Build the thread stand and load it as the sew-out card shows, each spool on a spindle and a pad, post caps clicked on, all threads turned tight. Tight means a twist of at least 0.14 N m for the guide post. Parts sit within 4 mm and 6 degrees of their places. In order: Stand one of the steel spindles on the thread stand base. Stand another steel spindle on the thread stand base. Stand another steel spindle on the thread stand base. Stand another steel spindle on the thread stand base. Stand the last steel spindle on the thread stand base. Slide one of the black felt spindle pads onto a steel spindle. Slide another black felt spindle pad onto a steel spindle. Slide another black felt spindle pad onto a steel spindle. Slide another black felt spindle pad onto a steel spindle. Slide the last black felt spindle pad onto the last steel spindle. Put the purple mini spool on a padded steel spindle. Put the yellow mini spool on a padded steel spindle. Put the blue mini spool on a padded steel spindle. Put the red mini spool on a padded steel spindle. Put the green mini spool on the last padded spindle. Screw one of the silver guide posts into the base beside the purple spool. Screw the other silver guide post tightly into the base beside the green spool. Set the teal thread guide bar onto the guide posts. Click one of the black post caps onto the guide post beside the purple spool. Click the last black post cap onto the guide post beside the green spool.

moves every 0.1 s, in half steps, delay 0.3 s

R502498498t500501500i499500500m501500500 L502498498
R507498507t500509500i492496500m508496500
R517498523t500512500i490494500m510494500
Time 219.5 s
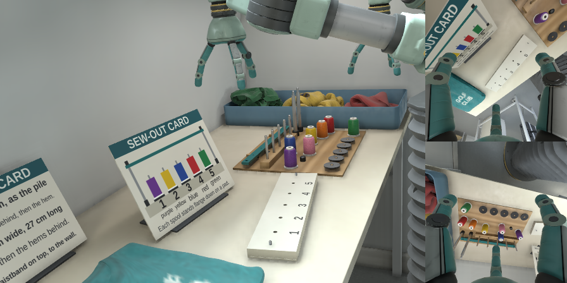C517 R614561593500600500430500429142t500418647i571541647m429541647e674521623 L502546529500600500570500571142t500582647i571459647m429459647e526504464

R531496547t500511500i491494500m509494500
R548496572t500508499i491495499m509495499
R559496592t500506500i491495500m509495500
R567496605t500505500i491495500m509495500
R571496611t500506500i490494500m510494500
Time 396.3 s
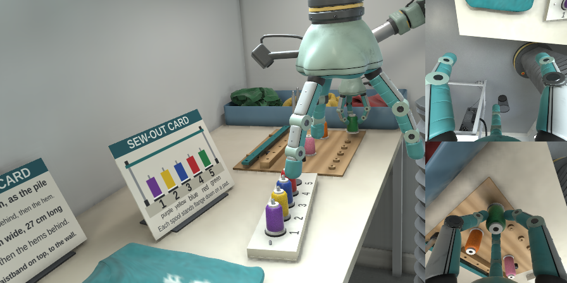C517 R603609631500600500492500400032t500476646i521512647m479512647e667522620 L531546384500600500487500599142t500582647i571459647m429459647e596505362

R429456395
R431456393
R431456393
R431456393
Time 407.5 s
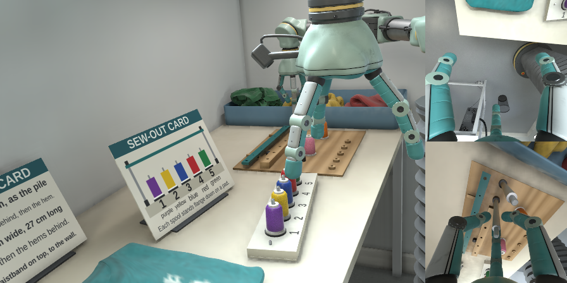C517 R558591651500600500582500443024t500480647i517510646m483510646e623534623 L531546384500600500487500599142t500582647i571459647m429459647e596505362

Rt500505500i495498500m504497500
Ri495497500m503498500
Rt500503498i496498498m504498498
Rt500508495i491494494m510494494
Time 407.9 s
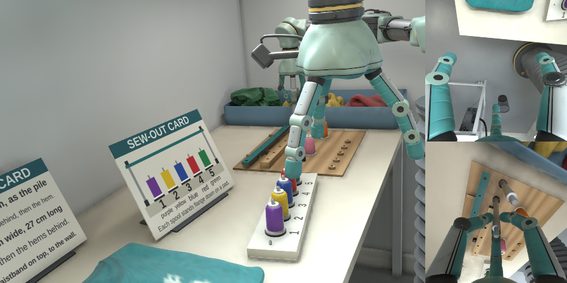C517 R558591651500600500582500443013t500487647i513508647m487507647e623534623 L531546384500600500487500599142t500582647i571459647m429459647e596505362

Rt500512494i487492491m515492491
Rt500509495i490494493m511493493
Ri490494494
Rt500508496
hold
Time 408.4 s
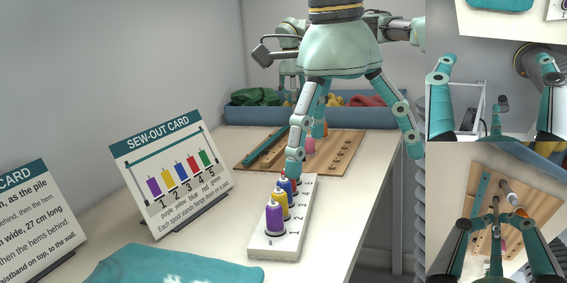C517 R558591651500600500582500443009t500488647i511507647m489507647e623534623 L531546384500600500487500599142t500582647i571459647m429459647e596505362

hold
R502486498
R502468498
R497448481500496500500
R489432452500488500500
R478432416500480500500t500509496i489494494m511493494
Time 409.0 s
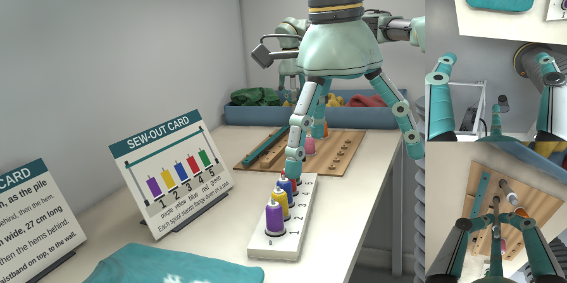C517 R558591651500600500582500443009t500489646i511507646m489506646e623534623 L531546384500600500487500599142t500582647i571459647m429459647e596505362

R468444390500472500500t500510495i487493493m513492493
R462462373500466500500t500512494i486492492m514492491
R459476365500462500500i485492491m515491491
R460482363500460500500
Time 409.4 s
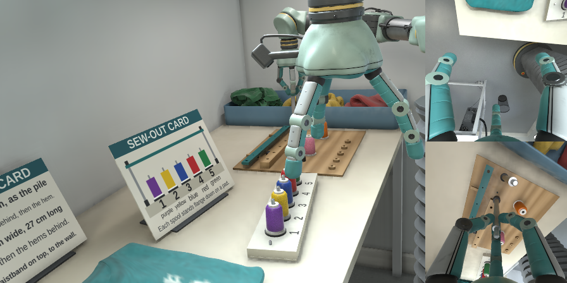C517 R556581645500600500585500448009t500488646i511507646m489506646e622533622 L531546384500600500487500599142t500582647i571459647m429459647e596505362

R460484363500458500500
R462484363498456500500e438500481 Le497500504
R462484363498454500500e431498476
R462484363498452500500e423496471
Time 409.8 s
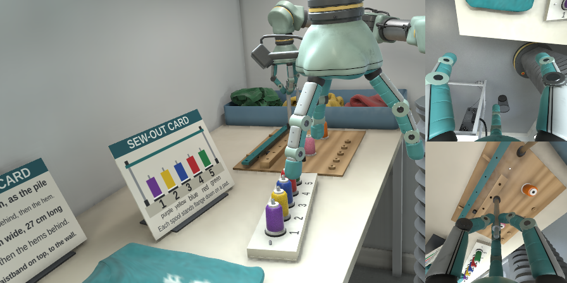C517 R550576626500600500593500464008t500489646i511507646m489506646e618534621 L531546384500600500487500599142t500582647i571459647m429459647e596505362

R462484363500452500500e418496464
R463486363500452500500
R465486366500452500500
R467486366498452500500
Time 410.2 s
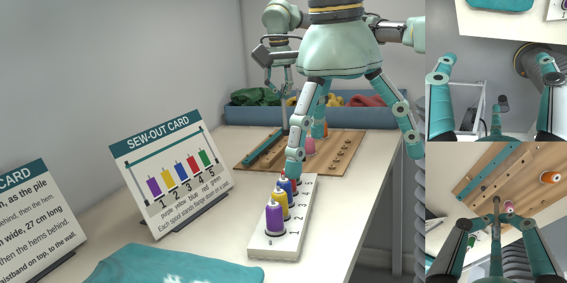C517 R541574599500600500600500493008t500489646i511507646m489506646e607534618 L531546384500600500487500599142t500582647i571459647m429459647e596504362

R467484368498450500500
R469484368498452500500
R471484368500450500500
R473484369500452500500
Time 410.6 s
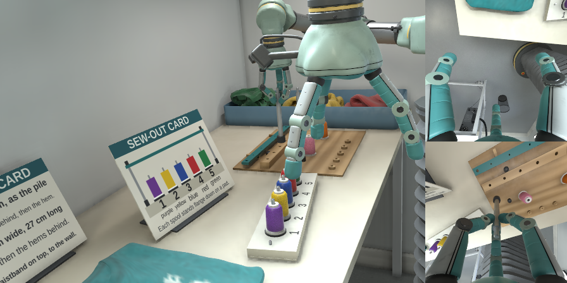C517 R535572576500600500598500522008t500489646i511507646m489506646e593533611 L531546384500600500487500599142t500582647i571459647m429459647e596504362

R473486369500452500500
R473486367498452500500
R475486367498450502500
R475484365500450502500e428492400
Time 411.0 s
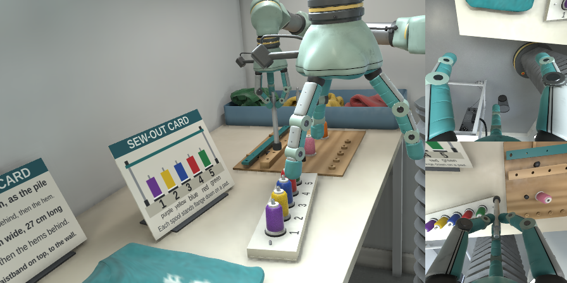C517 R529570554501600500587499549008t500489646i511507646m489506646e579531600 L531546384500600500487500599142t500582647i571459647m429459647e596504362

R477486365500452502500
R478484361500452500500
R478486361500452500500
R480484362500452500500
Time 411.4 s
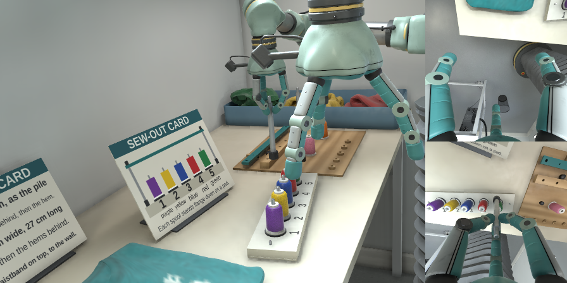C517 R524568531500600500569499572008t500489646i511507646m489506646e566528585 L531546383500600500487500599142t500582647i571459647m429459647e596504362

R482484362498454502500
R482486362498456502500
R482486362498458502500
R482486362500460502500e483482356
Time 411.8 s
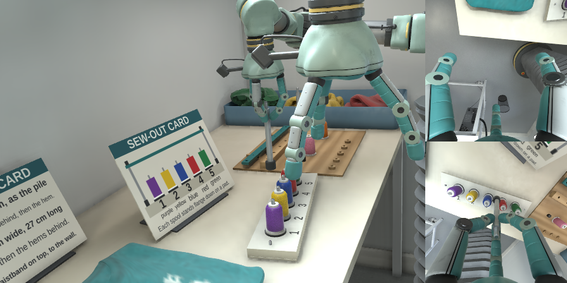C517 R520566507501600501546499589008t500489646i511507646m489506646e556525565 L531546383500600500487500599142t500582647i571459647m429459647e596504362

R480486362500460502500e492486349
R481496366500464500500
R484510374498466500500
R488526401498476502500
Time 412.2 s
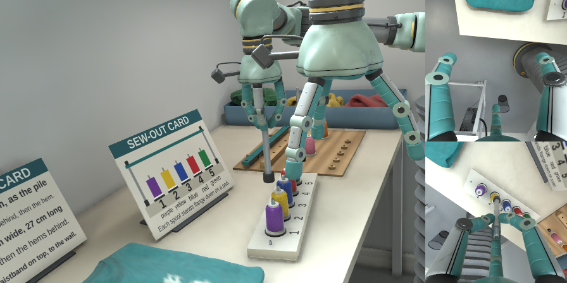C517 R516564483501600501522499598008t500489646i511507646m489506646e551520543 L531546383500600500487500599142t500582647i571459647m429459647e597504362

R493536440498486502500
R498534475
hold
hold
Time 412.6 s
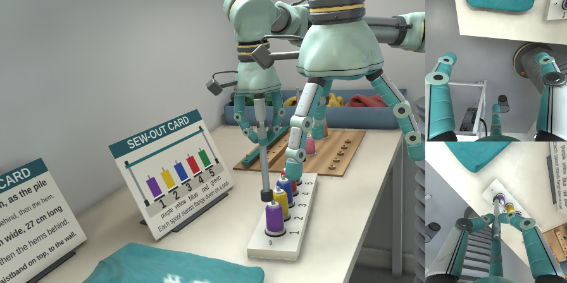C517 R513565461501600501502499600008t500489646i511507646m489506646e552519519 L531547383500600500487500599142t500582647i571459647m429459647e597504362

hold
hold
hold
hold
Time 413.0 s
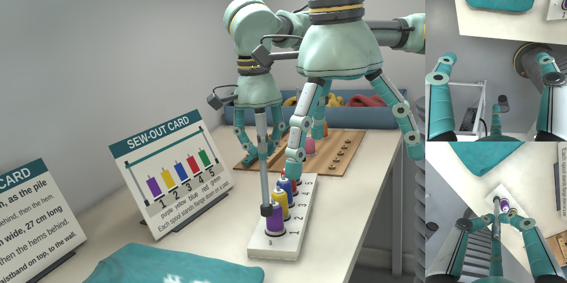C517 R512570458501600500500500600008t500489646i511507646m489506646e552522515 L531546383500600500487500599142t500582647i571459647m429459647e596504362

hold
R503498505
R505498509
hold
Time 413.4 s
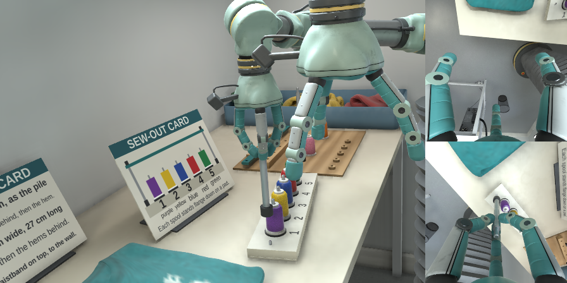C517 R513570457500600500500500600008t500489646i511507646m489506646e552522515 L531546383500600500487500599142t500582647i571459647m429459647e597504362

R505498507
hold
hold
hold
R504514503
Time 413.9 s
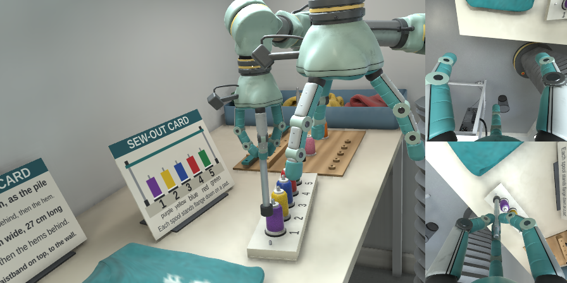C517 R513570458500600500500500600008t500489646i511507646m489506646e552522516 L531546383500600500487500599142t500582647i571459647m429459647e597504362

R504532501
R502552500
R502560498
R502556500
R504542501
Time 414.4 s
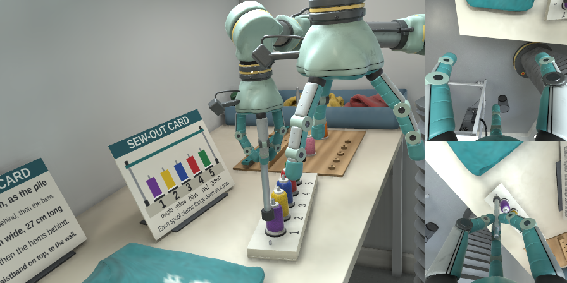C517 R513574458500600500500500600008t500489646i511507646m489506646e551524517 L531546383500600500487500599142t500582647i571459647m429459647e597504362

R504526503
R504518503
R504512503
R502508502
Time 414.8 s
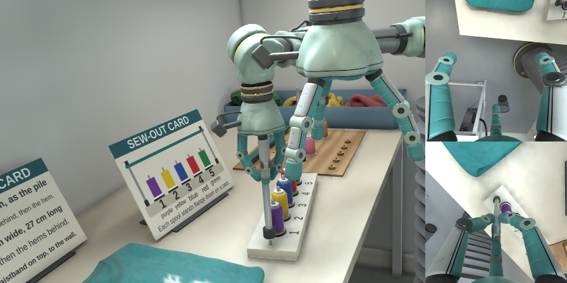C517 R513583458501600500500500600008t500489646i511507646m489506646e551531517 L531547383500600500487500599142t500582647i571459647m429459647e597504362

R502504502
R501504504
R504500503
R504500503
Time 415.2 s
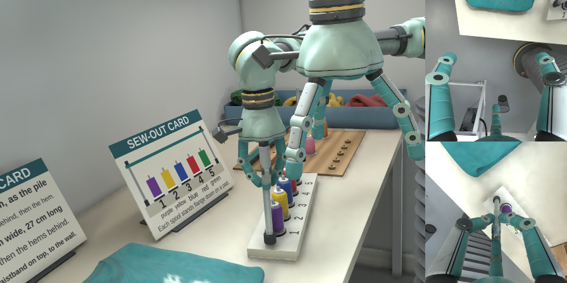C517 R513586458500600500500500600008t500489646i511507646m489506646e551533517 L531546383500600500487500599142t500582647i571459647m429459647e597504362

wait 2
R504500503500516500500
R504500503500536500500
R504500503500570500500e502520488 Le495502505
R504500503500600500500
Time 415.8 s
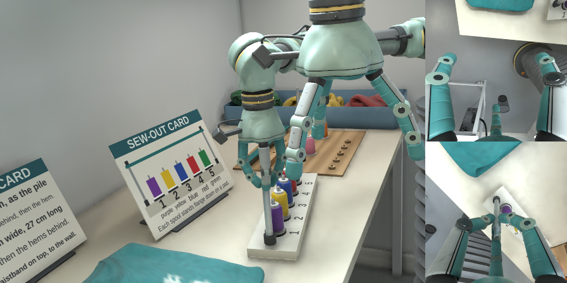C517 R513586458500600500500500600008t500489646i511507646m489506646e551533517 L531546383500600500487500599142t500582647i571459647m429459647e597504362

R504500503500622500500
R504500503500632500500
R504500503500634500500e501508492
R504500503500634500500
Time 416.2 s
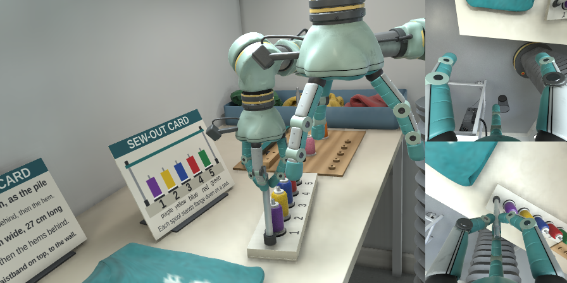C517 R513586458500600500541500591008t500489646i512506646m490507646e551535517 L531547383500600500487500599142t500582647i571459647m429459647e597504362

R504500503500634500500e501500494
R506500503500634500500
R506500503500634500500i484493491m513489491e499500492
R506500501500634500500
